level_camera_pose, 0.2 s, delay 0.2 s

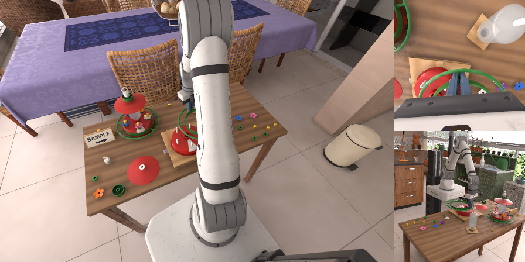R -32 611 625, 0 100 0, 80 0 60, 4. Base. Head -31 52. Camera 740, 0 79 62, 100 0 0
R492653406500600500580500560004 B500500500 E500500

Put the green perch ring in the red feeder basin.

R480657399500600500591500542000 E501500
